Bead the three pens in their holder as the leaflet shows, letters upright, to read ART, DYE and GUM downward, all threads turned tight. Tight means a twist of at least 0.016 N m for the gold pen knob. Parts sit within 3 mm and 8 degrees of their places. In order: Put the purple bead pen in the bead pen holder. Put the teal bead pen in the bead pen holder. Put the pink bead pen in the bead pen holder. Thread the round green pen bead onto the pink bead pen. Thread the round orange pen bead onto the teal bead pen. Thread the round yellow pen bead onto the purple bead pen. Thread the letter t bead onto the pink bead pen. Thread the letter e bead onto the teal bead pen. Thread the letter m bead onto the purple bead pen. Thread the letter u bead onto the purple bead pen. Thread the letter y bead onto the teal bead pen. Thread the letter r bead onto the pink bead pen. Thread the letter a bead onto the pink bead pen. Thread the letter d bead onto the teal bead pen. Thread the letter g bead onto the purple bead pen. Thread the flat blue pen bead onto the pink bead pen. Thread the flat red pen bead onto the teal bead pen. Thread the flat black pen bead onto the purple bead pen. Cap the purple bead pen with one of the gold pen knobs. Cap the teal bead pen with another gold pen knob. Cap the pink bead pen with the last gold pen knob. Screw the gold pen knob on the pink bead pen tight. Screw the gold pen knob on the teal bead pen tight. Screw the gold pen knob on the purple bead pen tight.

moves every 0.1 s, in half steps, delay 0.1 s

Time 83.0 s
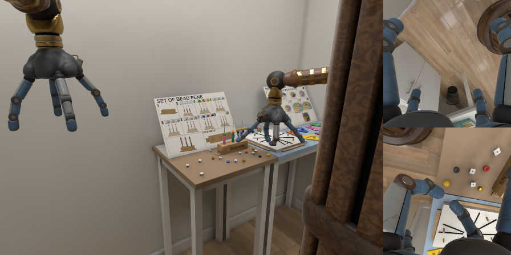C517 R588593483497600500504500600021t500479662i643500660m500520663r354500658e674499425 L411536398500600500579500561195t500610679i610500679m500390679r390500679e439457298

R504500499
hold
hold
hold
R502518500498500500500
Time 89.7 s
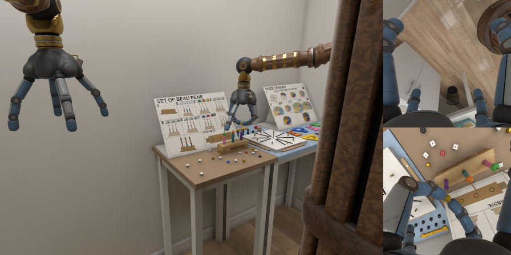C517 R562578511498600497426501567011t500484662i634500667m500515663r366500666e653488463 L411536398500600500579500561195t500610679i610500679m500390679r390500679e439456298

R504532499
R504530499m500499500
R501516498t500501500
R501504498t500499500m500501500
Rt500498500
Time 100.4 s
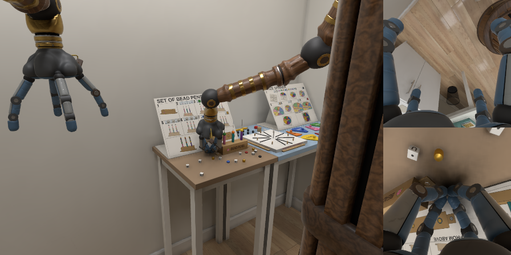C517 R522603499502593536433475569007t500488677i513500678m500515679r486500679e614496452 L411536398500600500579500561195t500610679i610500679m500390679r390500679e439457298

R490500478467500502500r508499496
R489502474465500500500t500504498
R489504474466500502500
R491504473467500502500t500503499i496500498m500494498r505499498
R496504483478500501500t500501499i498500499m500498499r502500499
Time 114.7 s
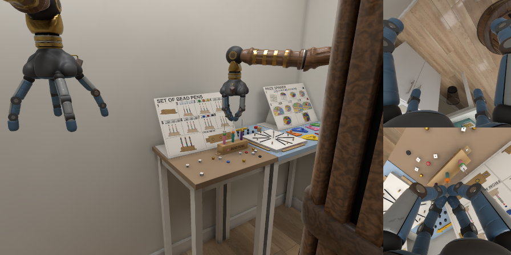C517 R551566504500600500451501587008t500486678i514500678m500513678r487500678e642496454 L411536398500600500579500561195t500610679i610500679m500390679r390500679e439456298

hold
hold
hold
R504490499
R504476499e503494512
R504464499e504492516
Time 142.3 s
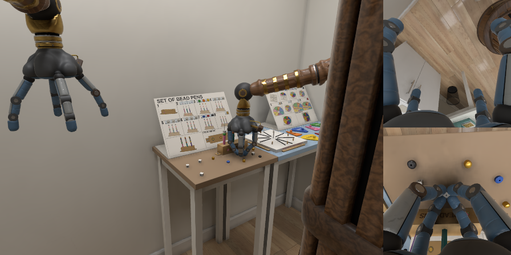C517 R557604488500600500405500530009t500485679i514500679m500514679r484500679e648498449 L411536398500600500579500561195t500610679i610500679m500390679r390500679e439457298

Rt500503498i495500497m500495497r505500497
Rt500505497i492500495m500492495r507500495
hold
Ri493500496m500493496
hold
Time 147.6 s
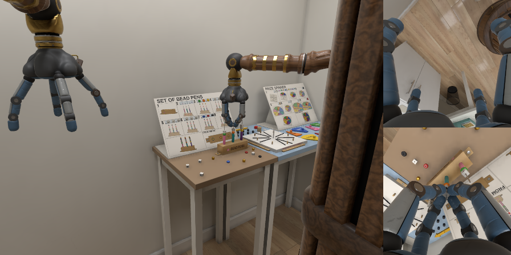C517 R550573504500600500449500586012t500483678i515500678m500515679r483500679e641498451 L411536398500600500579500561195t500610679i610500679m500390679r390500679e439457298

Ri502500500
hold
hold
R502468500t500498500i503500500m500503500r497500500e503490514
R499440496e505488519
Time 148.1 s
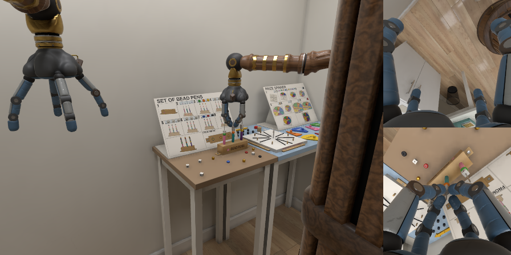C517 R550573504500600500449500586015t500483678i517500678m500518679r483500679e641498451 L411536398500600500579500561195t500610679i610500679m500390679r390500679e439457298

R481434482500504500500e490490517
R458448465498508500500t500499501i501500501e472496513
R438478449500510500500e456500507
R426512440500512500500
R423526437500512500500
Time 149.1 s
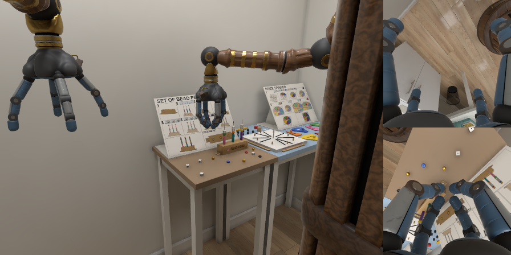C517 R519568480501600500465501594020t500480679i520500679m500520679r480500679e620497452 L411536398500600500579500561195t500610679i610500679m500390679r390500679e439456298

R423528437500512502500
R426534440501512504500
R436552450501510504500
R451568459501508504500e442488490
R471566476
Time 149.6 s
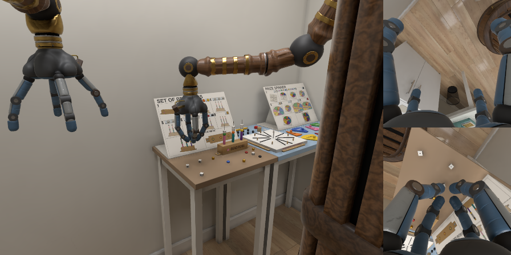C517 R498578464501600500476500597020t500480679i520500679m500520679r480500679e600494450 L411536398500600500579500561195t500610679i610500679m500390679r390500679e439456298

R492554492
R502530500
hold
hold
hold
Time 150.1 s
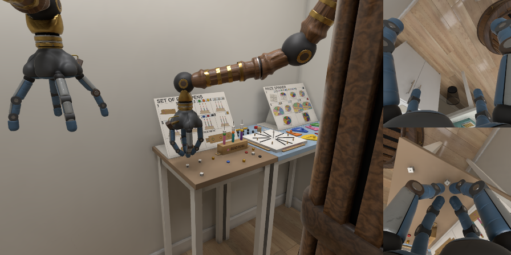C517 R494590461500600500478500598020t500480679i520500679m500520679r480500679e595493448 L411536398500600500579500561195t500610679i610500679m500390679r390500679e439457298

R502518500
R502538500
R502542500
R502538500
R504530499
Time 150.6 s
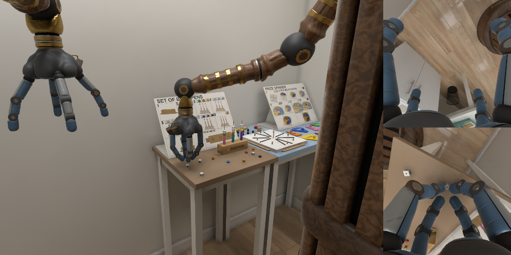C517 R494597461500600500478500598020t500480679i520500679m500520679r480500679e592493447 L411536398500600500579500561195t500610679i610500679m500390679r390500679e439457298

R504522499
R503518497
R503518497
hold
Rt500499500
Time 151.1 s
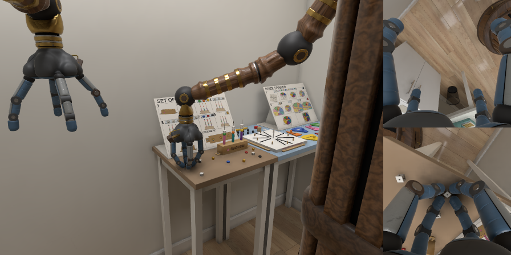C517 R494604461500600500478500598020t500481679i519500679m500520679r480500679e589492445 L411536398500600500579500561195t500610679i610500679m500390679r390500679e439457298

R504502499t500503500i497501500m500498500r502500500
Rt500505500i495501500m500496500r505500500
hold
Rt500505500i495500500m500495500r505500500
Rt500505500i495500500m500495500r505501500
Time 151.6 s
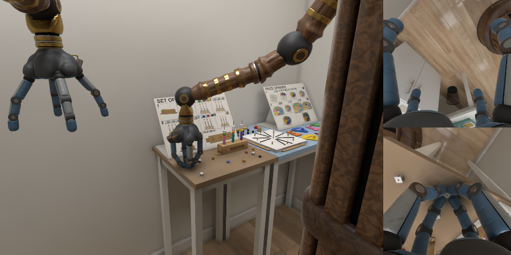C517 R494604461500600500478500598012t500485679i515500679m500517679r484499679e589492445 L411536398500600500579500561195t500610679i610500679m500390679r390500679e439457298

Rt500505500i495500500m500495500r505501500
Rt500502499i497500498m500497498r503500498
Rt500505496i492500495m500492495r508500495
hold
hold
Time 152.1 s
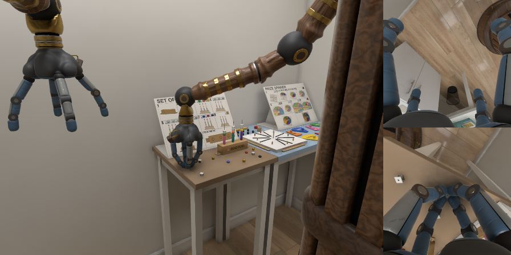C517 R494604461500600500478500598008t500487679i513500679m500515679r486500679e589492445 L411536398500600500579500561195t500610679i610500679m500390679r390500679e439457298

Ri493500496m500493496r507500496
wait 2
R506476501
R514448505500498500500e525502517
R532436523500494500500
R553436540500488500500
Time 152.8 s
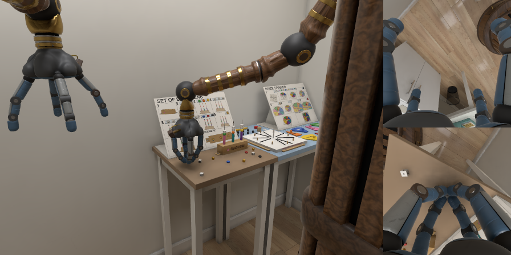C517 R496597462499600500477500597008t500487679i513500679m500515679r486499679e593493446 L411536398500600500579500561195t500610679i610500679m500390679r390500679e439457298

R565438548500486498500
R568440551500486498500
R566440552500486498500e557502521
R566440550500486498500e553498522
R566440552500484498500e548496521
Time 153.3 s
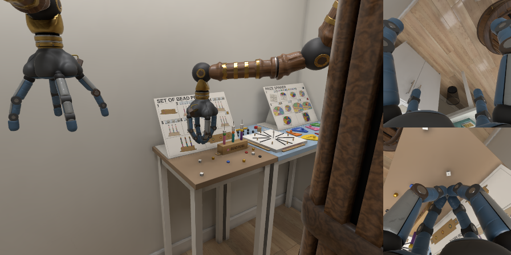C517 R512580476499600500465499594008t500487679i513500679m500515679r486499679e612497450 L411536398500600500579500561195t500610679i610500679m500390679r390500679e439457298

R566442550499484496500e546496520
R568440551499486496500e543492522
R568440549500486498500e543490522
R566440550500486498500
R563446546500486498500
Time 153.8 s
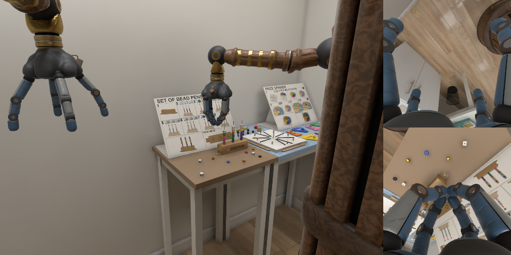C517 R529564489499600500452499588008t500487679i513500679m500515678r486499679e628497453 L411536398500600500579500561195t500610679i610500679m500390679r390500679e439456298

R550466537500488498500
R535488526500492498500
R519498512
hold
R504500499500500498500
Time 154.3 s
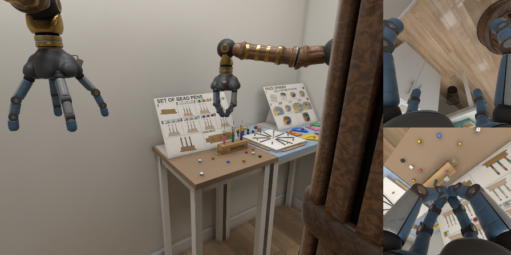C517 R539559497499600500445500584008t500487679i513500679m500515678r486499679e635495455 L411536398500600500579500561195t500610679i610500679m500390679r390500679e439457298

hold
hold
R501498498
hold
hold
R504514499
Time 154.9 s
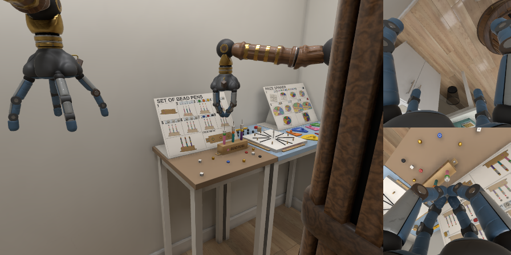C517 R539559497500600500445500584008t500487679i513500679m500515678r486499679e635495456 L411536398500600500579500561195t500610679i610500679m500390679r390500679e439456298

R504528499
R504528499
R504522499e499498502
R504516499
R504512501
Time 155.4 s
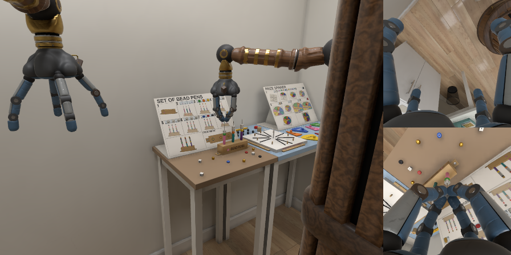C517 R539565497500600499445501584008t500487679i513500679m500515679r486499679e634496455 L411536398500600500579500561195t500610679i610500679m500390679r390500679e439456298

R502506500
hold
hold
hold
R504514499
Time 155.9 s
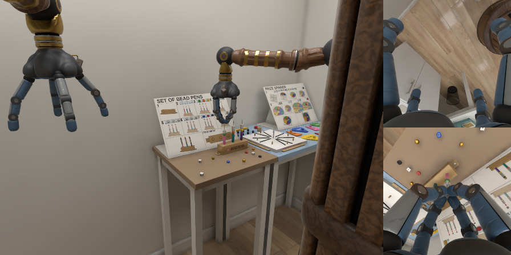C517 R539566497500600500445500584008t500487679i513500679m500515678r486499679e634496455 L411536398500600500579500561195t500610679i610500679m500390679r390500679e439456298

R504528499
R501532498
R501528498t500503498i495500497m500495497r505500497
R503516497t500501499i498500499m500498499r502500499
Rt500499500i501500500m500501500r499500500
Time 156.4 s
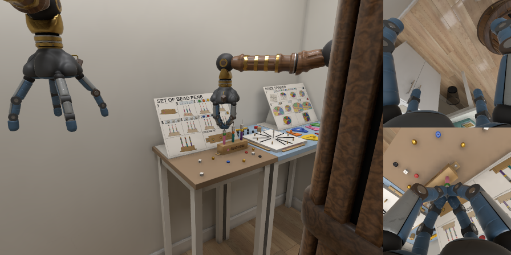C517 R539573497500600499446501584008t500487678i513500679m500515678r485499678e633497453 L411536398500600500579500561195t500610679i610500679m500390679r390500679e439456298

Rt500499500i501500500m500501500r499500500
Rt500498500i502500500m500502500r498500500
R502498500t500498500i502500500m500502500r498500500
Rt500498500i502500500m500502500r498500500
Rt500498500i503500500
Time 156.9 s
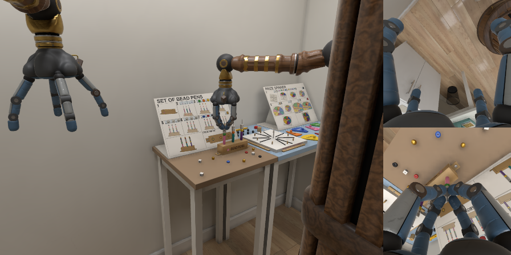C517 R539574497500600500446500584013t500484679i516500679m500517679r483499679e633497453 L411536398500600500579500561195t500610679i610500679m500390679r390500679e439456298

Rt500498500i502500500
hold
hold
hold
R504470499t500498500i502500500m500502500r498501500
R501442496e504490516
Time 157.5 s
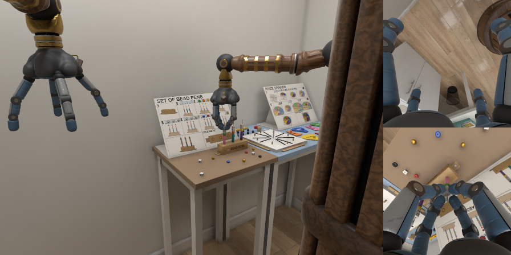C517 R539573497500600500445500584016t500482679i518500679m500518679r482499679e633497453 L411536398500600500579500561195t500610679i610500679m500390679r390500679e439456298

R490436478500496500500i502500500e500490516
R479450456500490500500r499500500
R468490436500486500500
R461530423500482500500
R457548416500482500500
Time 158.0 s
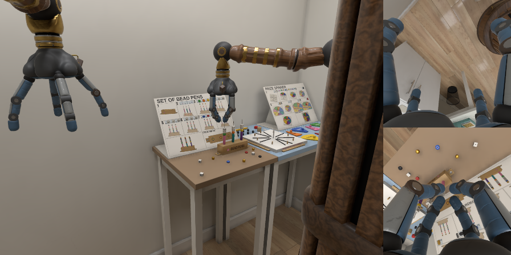C517 R533563486499600500439500579020t500480679i520500679m500520679r480500679e633497453 L411536398500600500579500561195t500610679i610500679m500390679r390500679e439456298

R459548415500482500500e468508485
R459548417500482500500e469506489
R459548417500482500500e464506486
R457546416500482502500e461506483
R457546418500482502500e461504485
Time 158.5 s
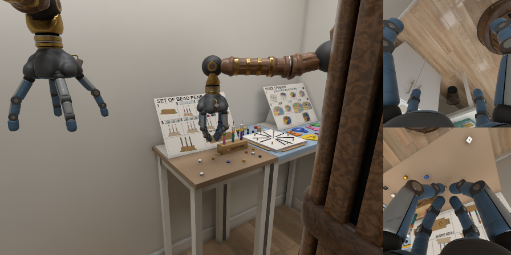C517 R520577464501600500426501567020t500480679i520500679m500520679r480500679e624499448 L411536398500600500579500561195t500610679i610500679m500390679r390500679e439457298

R460546419500482502500e457502486
R461544423499482502500e455500486
R468536436499486502500e460498489
R478526452500490502500
R490512476500494502500
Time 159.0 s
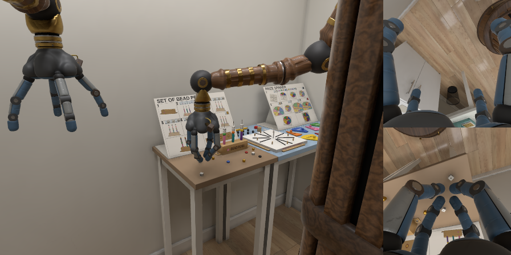C517 R509589444501600500417501555020t500480679i520500679m500520679r480500679e613500444 L411536398500600500579500561195t500610679i610500679m500390679r390500679e439457298

R498502492
hold
hold
R504518499
R502538500
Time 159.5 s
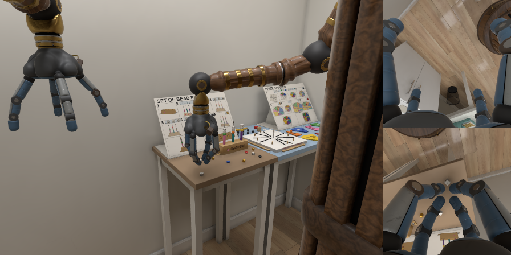C517 R508591442500600500416500554020t500480679i520500679m500520679r480500679e611500444 L411536398500600500579500561195t500610679i610500679m500390679r390500679e439457298

R502544500
R504538499
R504530499
R502522500
R504518499
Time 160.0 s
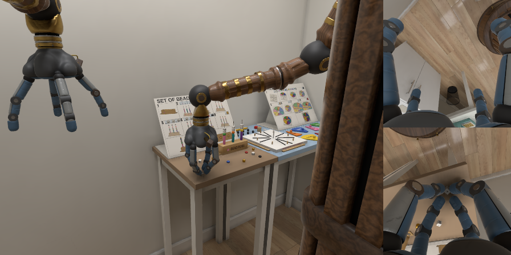C517 R508601442500600500416500554020t500480679i520500679m500520679r480500679e608500442 L411536398500600500579500561195t500610679i610500679m500390679r390500679e439457298

R504518499
hold
hold
Rt500504500i496500500m500496500r504500500
hold
Rt500504500i495500500m500495500r505500500
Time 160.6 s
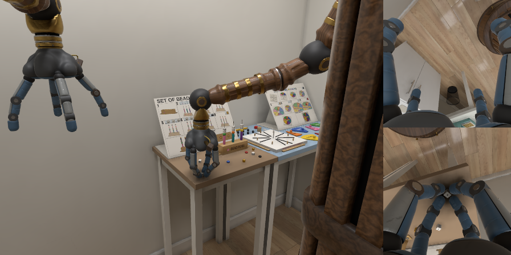C517 R508604442500600500416500554019t500481679i519500679m500520679r481500679e607500441 L411536398500600500579500561195t500610679i610500679m500390679r390500679e439457298

R503502497t500504500i495500500m500495500r505500500
Rt500504500i495500500m500495500r505500500
Rt500502500i500501500m500498500r501500500
Rt500502498i496500497m500496497r504500497
Rt500504497i492500495m500492495r508500495
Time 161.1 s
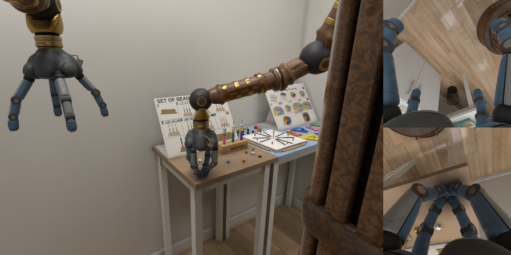C517 R508604442500600500416500554009t500486679i514500680m500515680r485500680e608500441 L411536398500600500579500561195t500610679i610500679m500390679r390500679e439457298

hold
Ri493500497m500494497r507500497
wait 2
R505474503e507496511
R509446512500502500500e520498516
R524434539500510500500e535498516
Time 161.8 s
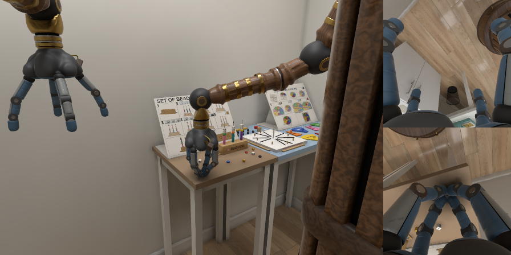C517 R509602442500600500416500554008t500486678i514500679m500514678r486500679e608500442 L411536398500600500579500561195t500610679i610500679m500390679r390500679e439457298

R540438560500514500500e543498516
R545440573500516500500e544498518
R546440577500518498500e538496520
R546440577500518498500e534494520
R546440577500518498500e532492521
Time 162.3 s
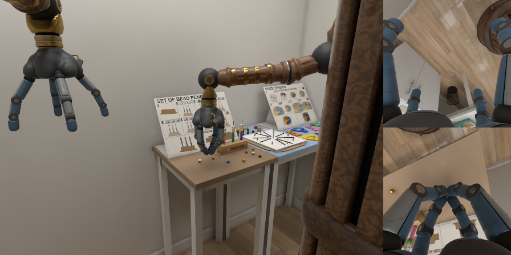C517 R517585458499600500423499564008t500486678i514500679m500514678r486500679e621501445 L411536398500600500579500561195t500610679i610500679m500390679r390500679e439457298

R546440577500518498500e529490524
R546440577500518498500e525488527
R546440577500518498500e523486527
R545440575500518498500e521484528
R545442575500518500500e520482530
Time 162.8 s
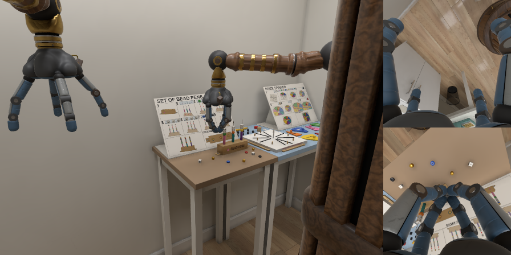C517 R529569480499600500435500576008t500486678i514500679m500514678r486500679e630499450 L411536398500600500579500561195t500610679i610500679m500390679r390500679e439457298

R542446572500516500500
R534468555500512498500
R524490539501508498500
R513498519
R507498502500502500500
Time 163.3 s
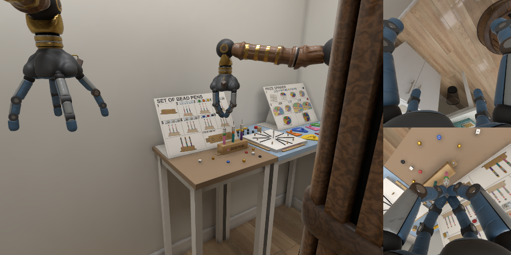C517 R538559497500600500445500584008t500486678i514500679m500514678r486500679e635495456 L411536398500600500579500561195t500610679i610500679m500390679r390500679e439457298

hold
R503500497
hold
hold
hold
R502514500
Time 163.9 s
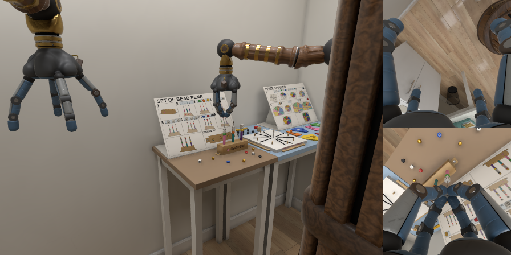C517 R539559497500600500446500584008t500486678i514500679m500514678r486500679e635495456 L411536398500600500579500561195t500610679i610500679m500390679r390500679e439457298

R502526500
R501528498
R502522500
R504516499
R504512499
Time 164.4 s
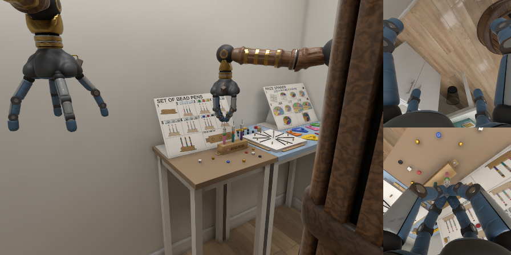C517 R539565497500600500446500584008t500486678i514500679m500514678r486500679e634496454 L411536398500600500579500561195t500610679i610500679m500390679r390500679e439457298

hold
hold
hold
R504512499
R504522499
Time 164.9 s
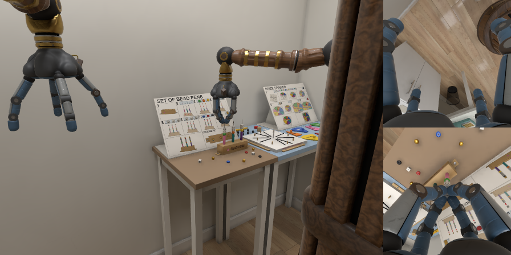C517 R539566497500600500446500584008t500486678i514500679m500514678r486500679e634496454 L411536398500600500579500561195t500610679i610500679m500390679r390500679e439457298

R501524498
R502522500t500503499i495500497m500496498r505500497e497496505
R502512500t500501499i498500499m500499499r502500499
R504502499t500499500i501500500m500501500r499500500
Ri501500500m500501500r499500500
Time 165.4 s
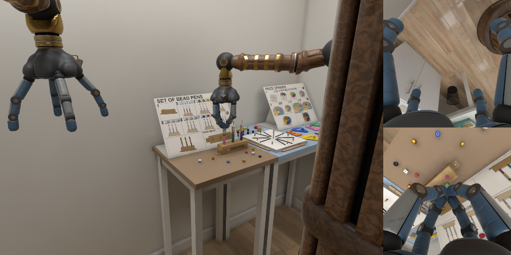C517 R539572497500600500446500584009t500486679i514500679m500514679r486500679e634496454 L411536398500600500579500561195t500610679i610500679m500390679r390500679e439456298

Rt500498500i502500500m500502500r498500500
Rt500498500i502500500m500502500r498500500
hold
Ri502500500r498500500
Rt500499500m500501500
